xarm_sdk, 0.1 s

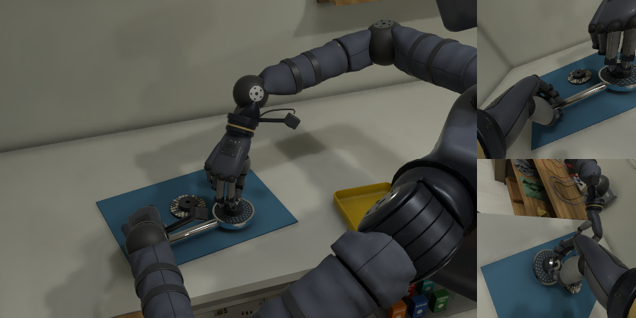R 506 18 61, 0 -1 -100, -16 99 -1, 22, tips 14 28 124, 24 65 125, 6 65 125, -10 40 59, -21 40 53. L 568 169 26, 8 -42 -91, -87 41 -26, 12, tips 15 -32 124, 20 -59 125, 4 -60 124, -12 -60 121, -28 -56 109. Base. Camera -128 863 926, 48 -65 -58, -80 -60 0
right.set_servo_cartesian([506.2, 17.6, 61.3, -179.4, -0.1, -171.0])
right.set_gripper_position(194)
right.move_thumb(14.2, 28.4, 124.1)
right.move_index(24.2, 65.3, 125.1)
right.move_middle(5.8, 65.2, 125.4)
right.move_ring(-9.6, 40.1, 58.7)
right.move_little(-21.1, 39.8, 53.3)
left.set_servo_cartesian([568.3, 169.1, 26.0, -163.8, -19.4, -120.8])
left.set_gripper_position(108)
left.move_thumb(15.2, -31.9, 123.7)
left.move_index(20.1, -58.5, 125.3)
left.move_middle(4.5, -59.8, 124.4)
left.move_ring(-11.9, -59.9, 121.0)
left.move_little(-27.8, -55.8, 109.2)
base.move(0.0, 0.0, 0.0)

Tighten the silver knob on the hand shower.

right.set_servo_cartesian([506.5, 18.8, 61.3, -179.8, -0.1, -189.0])
right.set_gripper_position(63)
right.move_thumb(16.6, 48.0, 118.1)
right.move_index(22.7, 56.6, 122.9)
right.move_middle(5.6, 54.2, 121.3)
right.move_ring(-9.7, 41.0, 57.3)
right.move_little(-20.8, 39.9, 52.6)
left.set_servo_cartesian([568.3, 169.3, 24.1, -164.0, -19.4, -120.6])
left.set_gripper_position(1)
left.move_thumb(16.9, -59.8, 112.7)
left.move_index(20.6, -46.1, 120.4)
left.move_middle(4.5, -48.5, 119.2)
left.move_ring(-11.6, -56.6, 119.7)
left.move_little(-27.7, -55.8, 109.2)
